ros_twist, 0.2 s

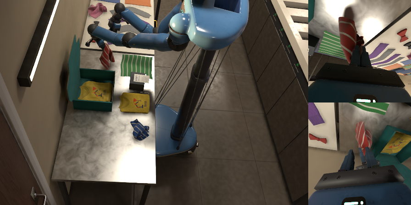R 569 -135 275, 18 15 -97, -63 78 0, 35. L 618 -88 184, -19 -35 -92, 67 -73 14, 7. Base. Camera 53 1448 1653, 4 -62 -79, -96 -23 13

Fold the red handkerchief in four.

right_twist: {linear: {x: 0.000, y: -0.001, z: 0.031}, angular: {x: 0.00, y: 0.00, z: 0.00}}
right_gripper: {position: 0.035}
left_twist: {linear: {x: -0.003, y: -0.002, z: 0.034}, angular: {x: 0.00, y: 0.00, z: 0.00}}
left_gripper: {position: 0.004}
cmd_vel: {linear: {x: 0.000, y: 0.000}, angular: {z: 0.00}}
